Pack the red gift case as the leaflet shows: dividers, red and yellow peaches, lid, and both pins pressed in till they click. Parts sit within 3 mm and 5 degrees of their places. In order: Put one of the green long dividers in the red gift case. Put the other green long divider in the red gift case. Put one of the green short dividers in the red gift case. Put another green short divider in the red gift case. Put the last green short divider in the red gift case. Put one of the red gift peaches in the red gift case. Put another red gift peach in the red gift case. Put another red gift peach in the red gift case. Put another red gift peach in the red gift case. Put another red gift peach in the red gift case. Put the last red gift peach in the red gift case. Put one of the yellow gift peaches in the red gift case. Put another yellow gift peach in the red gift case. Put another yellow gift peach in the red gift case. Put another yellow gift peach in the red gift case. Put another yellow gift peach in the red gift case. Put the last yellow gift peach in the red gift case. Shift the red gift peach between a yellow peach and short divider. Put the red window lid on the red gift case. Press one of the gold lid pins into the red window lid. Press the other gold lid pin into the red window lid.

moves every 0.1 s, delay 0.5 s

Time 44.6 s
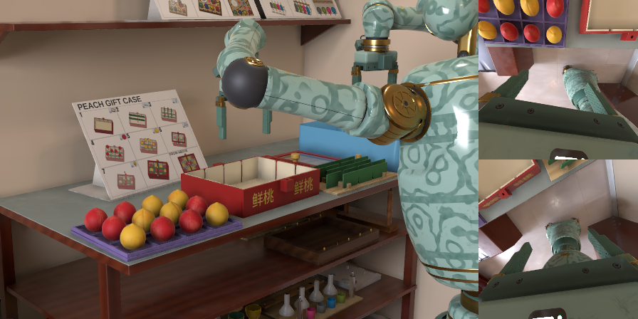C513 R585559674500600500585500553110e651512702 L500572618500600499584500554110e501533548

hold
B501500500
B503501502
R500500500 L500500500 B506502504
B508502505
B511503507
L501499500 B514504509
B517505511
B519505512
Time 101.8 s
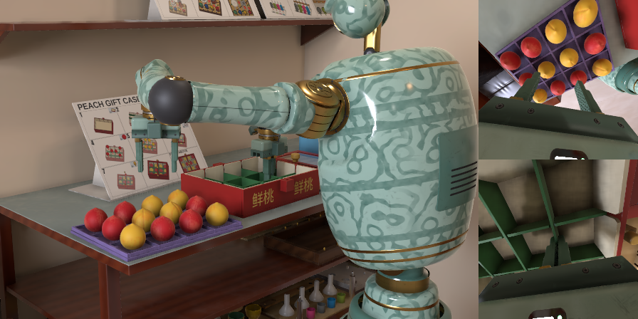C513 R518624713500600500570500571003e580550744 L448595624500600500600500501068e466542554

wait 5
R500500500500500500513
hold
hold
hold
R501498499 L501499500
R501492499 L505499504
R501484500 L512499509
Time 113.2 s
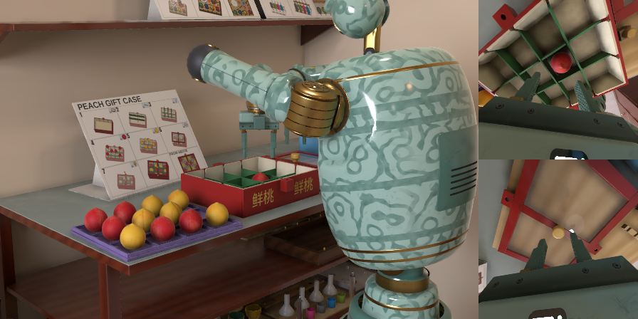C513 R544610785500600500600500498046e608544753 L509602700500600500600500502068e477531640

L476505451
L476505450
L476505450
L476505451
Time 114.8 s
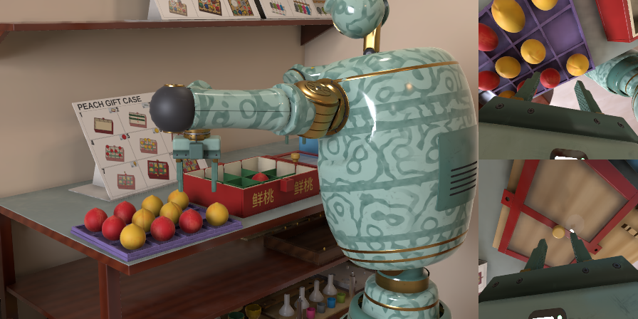C513 R544610785500600500600500498046e608544753 L471607622500600500600500502068e467546552

L500509499
L500519499
L501525499
L501524500
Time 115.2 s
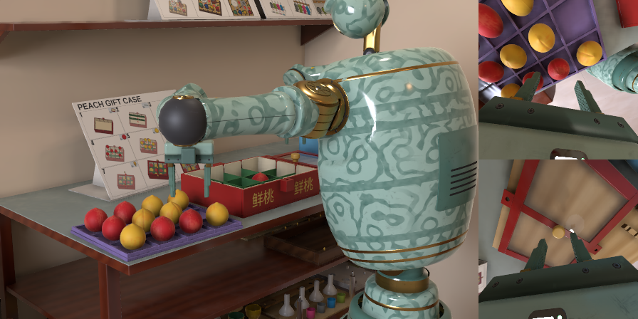C513 R544610785500600500600500498046e608544753 L468608616499600500600501502068e472550544

L501520500
L500514500
L500508500
L500504499
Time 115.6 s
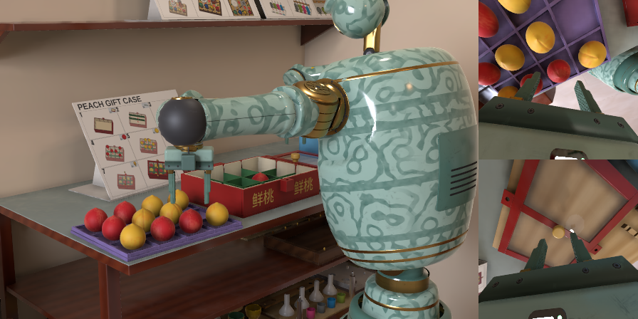C513 R544610785500600500600500498046e608544753 L468612615499600499600501502068e472551544

hold
hold
hold
L500499500500500500478
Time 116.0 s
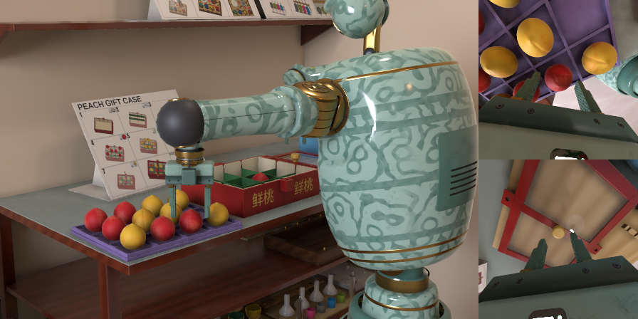C513 R544610785500600500600500498046e608544753 L468621615499600499600501502068e471551545

hold
hold
L501500500
hold
hold
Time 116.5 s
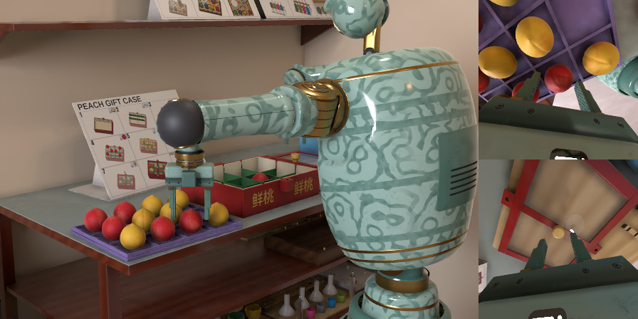C513 R544610785500600500600500498046e608544753 L468621615499600499600501502068e471552545

L500492499
L500482499
L500467500
L501456501
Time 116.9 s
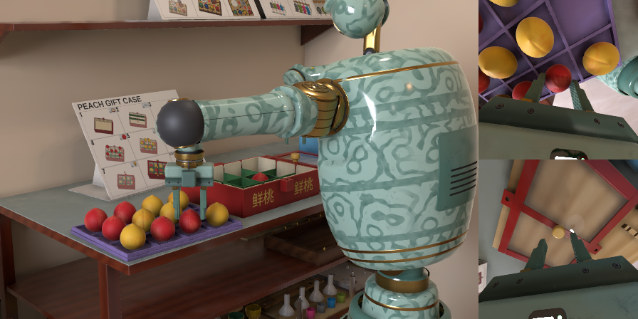C513 R544610785500600500600500498046e608544753 L468621615499600499600501502048e471552545

L504451509
Re500500500 L509454519e487477521
L515471534499500500500e480468537
L519487546
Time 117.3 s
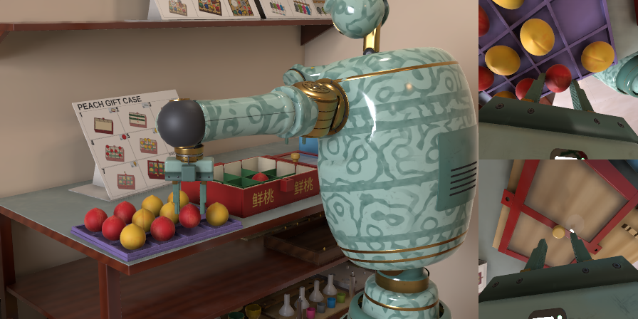C513 R544610785500600500600500498046e608544753 L468618615499600499600501502048e471551544

L523499553
L523502554
L523503553
L523503554
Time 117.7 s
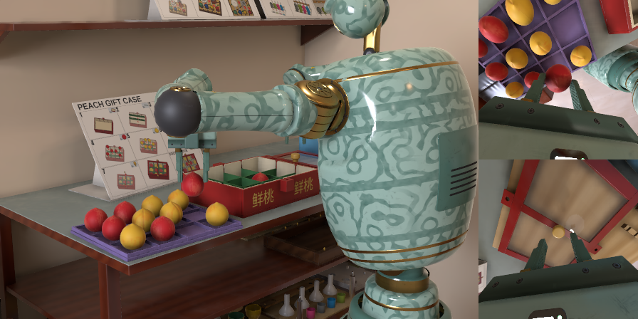C513 R544610785500600500600500498046e608544753 L469600619499600500600501502048e469547547

L523503554
L523503555
L523503554
L523503554
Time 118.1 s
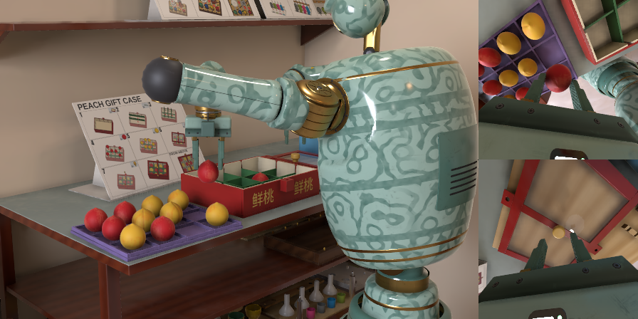C513 R544610785500600500600500498046e608544753 L478597642499600498600501502048e461534571

L523503553
L521503550
L517502539
L511502526
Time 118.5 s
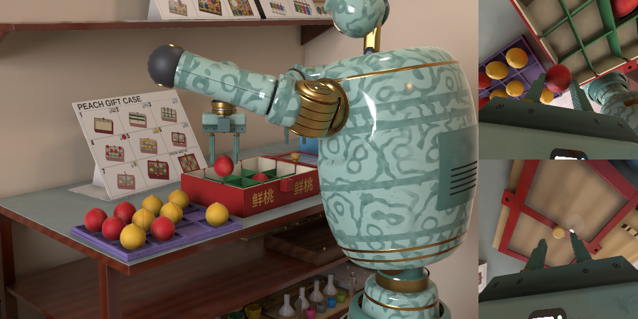C513 R544610785500600500600500498046e608544753 L487599665499600498600501502048e460529597

L506500513
hold
L501499501
hold
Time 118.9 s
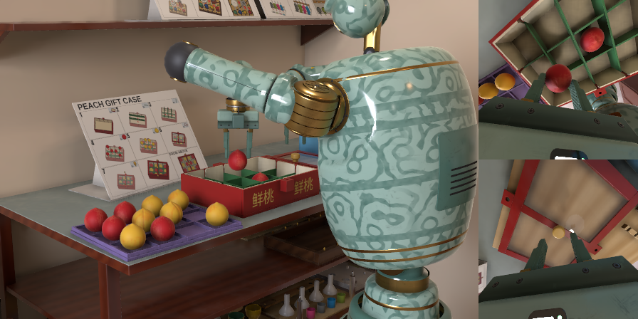C513 R544610785500600500600500498046e608544753 L496600686499600498600501502048e466529621

L500501500
L500506499
L500513498
L501518498
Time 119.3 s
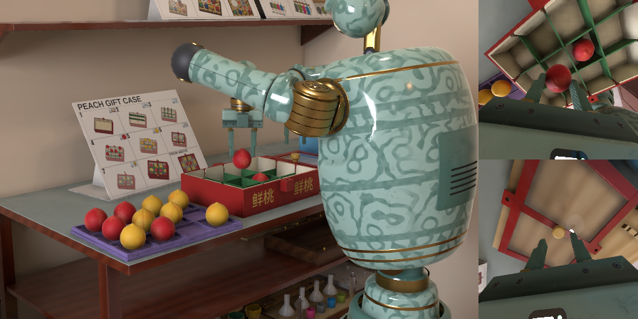C513 R544610785500600500600500498046e608544753 L498601691499600499600501502048e469530627

L501522499
L501524500
L500524500
L500523499
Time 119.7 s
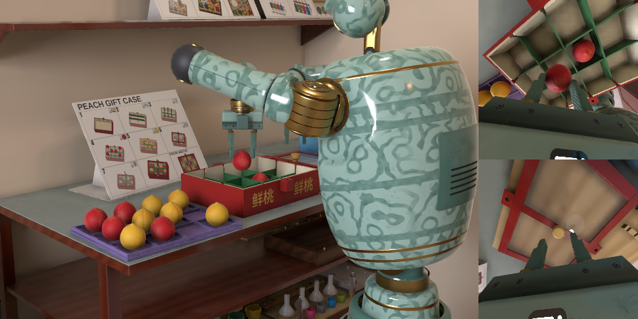C513 R544610785500600500600500498046e608544753 L498602691499600499600501502048e469531628

L500521499
L500516500
L500511500
L500506499
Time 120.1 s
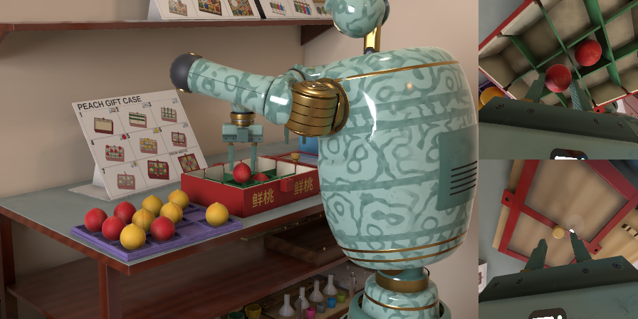C513 R544610785500600500600500498046e608544753 L498612691499600499600501502048e468536629

L501503499
L501501499
hold
hold
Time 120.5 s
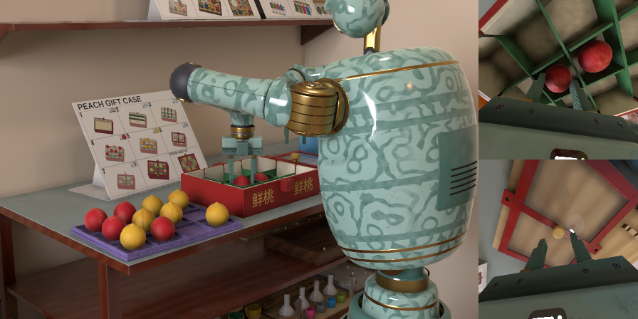C513 R544610785500600500600500498046e608544753 L498620691499600499600501502048e467542630

L500499500
hold
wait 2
L501500499500500500506
hold
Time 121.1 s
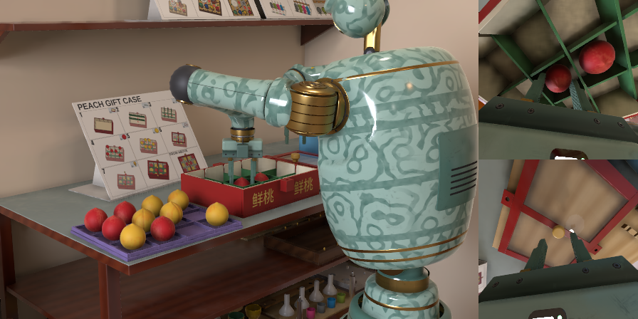C513 R544610785500600500600500498046e608544753 L498621691499600499600501502048e467543630

hold
L500499500
hold
L500494500
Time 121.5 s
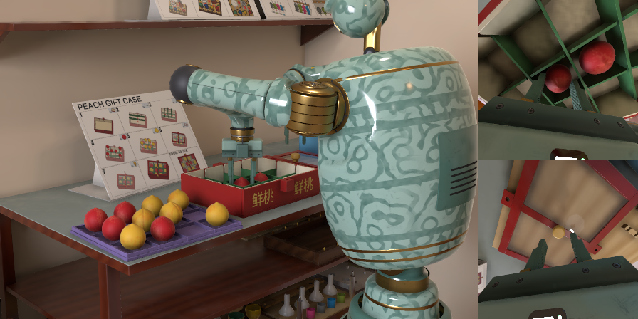C513 R544610785500600500600500498046e608544753 L498621691499600499600501502048e467543630

L501486499
L501473499
L500461499500500500514
L492458494
L482462485501500500500
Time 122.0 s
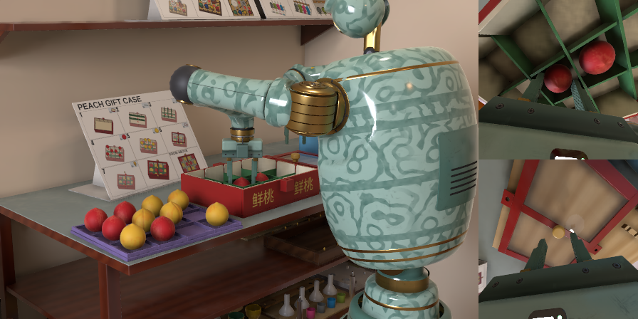C513 R544610785500600500600500498046e608544753 L498622691499600499600501502054e467543630

L470477475502500500500
L462492468
L457503464501500500500
L456505464502500500500
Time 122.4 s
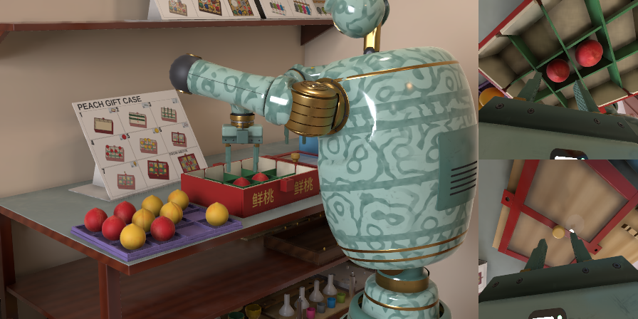C513 R544610785500600500600500498046e608544753 L498612691499600499600501502063e468537629

L456505463
L457504463501500501500
L457504464502500501500
L456505464
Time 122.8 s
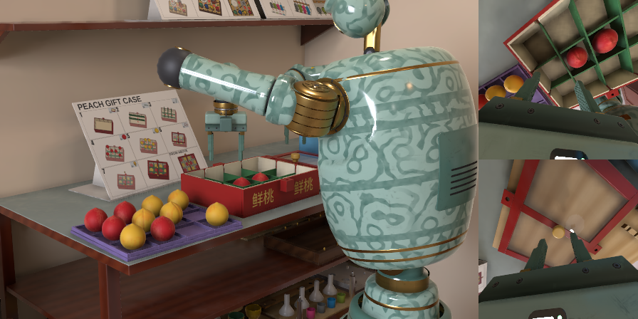C513 R544610785500600500600500498046e608544753 L485601680499600502600501502068e462532614

L457505464502500500500
L456504464
L456504464502500500500
L457504464
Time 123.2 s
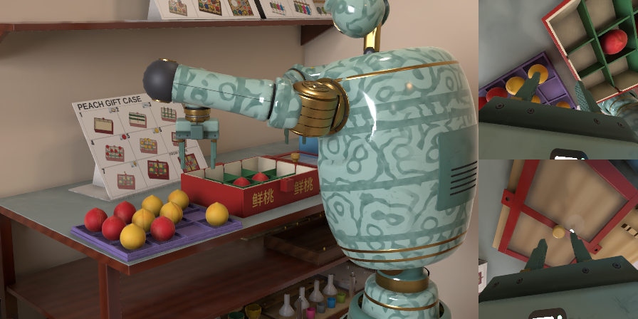C513 R544610785500600500600500498046e608544753 L469603667499600504600501502068e458537594

L457504465502500501500
L458504466
L466503471501499501500e505502485
L476502480501499501500
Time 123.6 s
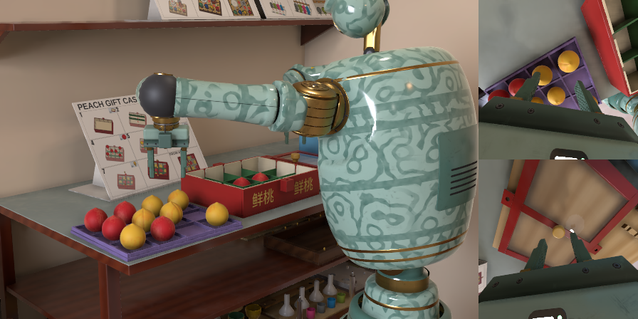C513 R544610785500600500600500498046e608544753 L448606649500600508600500502068e458543576

L487500490
L496500496
hold
hold
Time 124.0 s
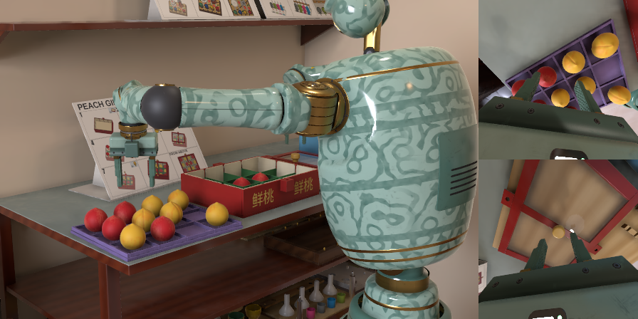C513 R544610785500600500600500498046e608544753 L431608635500599510600500502068e461547564

L501508499
L501518499
L501524499
L500525499
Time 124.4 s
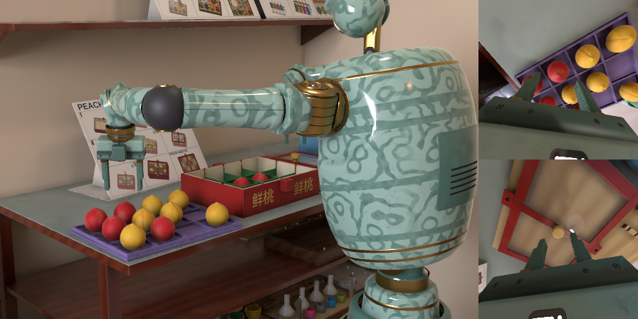C513 R544610785500600500600500498046e608544753 L426608631499599511600500502068e462547562

L501520499
L501515499
L501508500
L500504500
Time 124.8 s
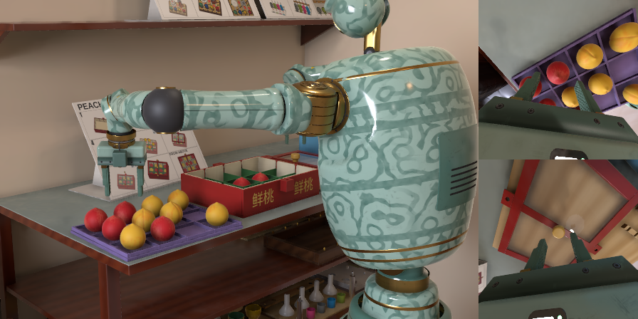C513 R544610785500600500600500498046e608544753 L427613630499599511600501503068e462548562

hold
hold
L501499500500500500477
hold
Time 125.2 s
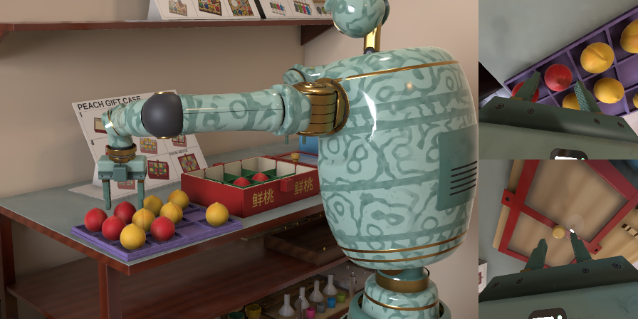C513 R544610785500600500600500498046e608544753 L427621630499599511600501503068e461551562

hold
hold
hold
hold
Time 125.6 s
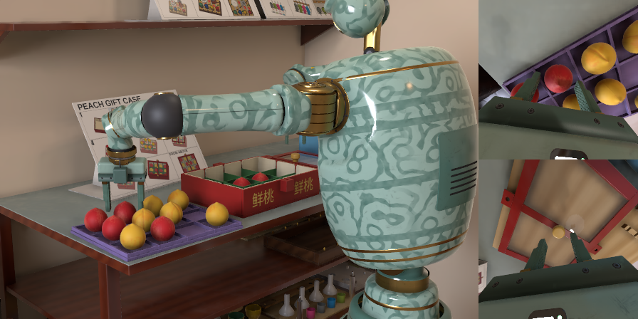C513 R544610785500600500600500498046e608544753 L427622630499599511600501503065e461551563

L500492499
L500482499
L501467500
L502455501
L507450507
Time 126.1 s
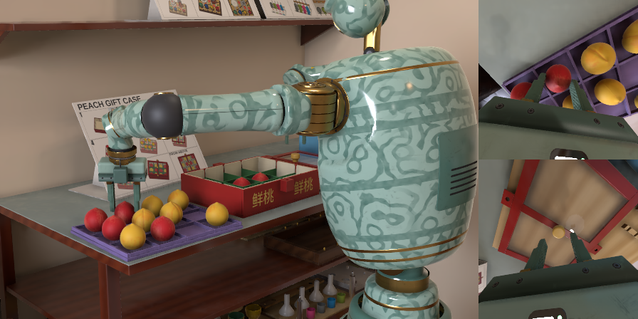C513 R544610785500600500600500498046e608544753 L427622630499599511600501503047e461551563

L515454516e498483508
L526469529e495483518
L534486539e493486526
L538497544
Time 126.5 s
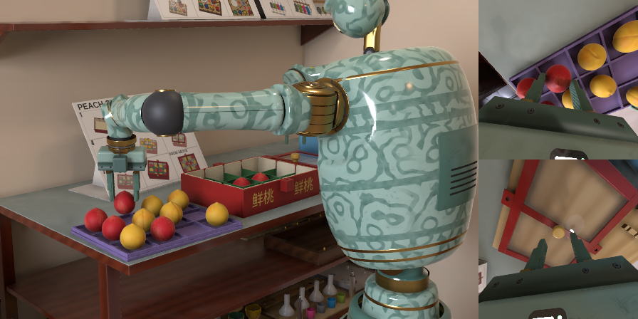C513 R544610785500600500600500498046e608544753 L427612630499599511600501503048e462549562

L539500544
L539501544
L538501543
L538501544
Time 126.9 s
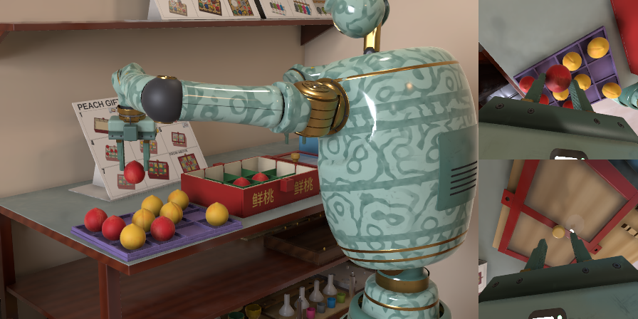C513 R544610785500600500600500498046e608544753 L434597639499599511600501503048e461543564

L538501544
L539501545
L539501544e507490549
L539502544
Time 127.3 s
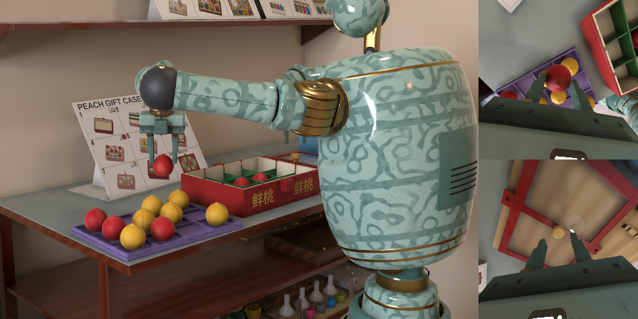C513 R544610785500600500600500498046e608544753 L450597658499599510600501503048e458539578

L539501544
L538501544
L539501545
L538501544
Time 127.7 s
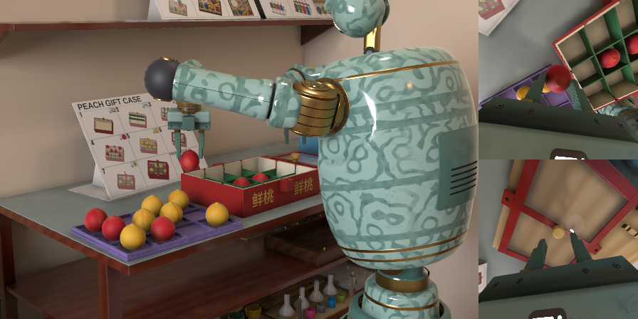C513 R544610785500600500600500498046e608544753 L463598674498599510600501503048e458537597

L538501544
L537501544
L538501544
L537501543
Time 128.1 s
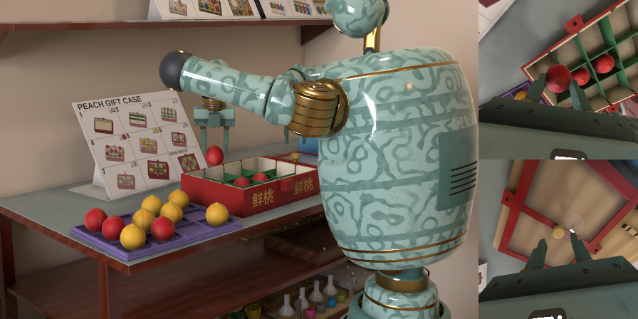C513 R544610785500600500600500498046e608544753 L479599693498599510600501503048e463534618

L535500541
L528500533
L518500522
L508499510
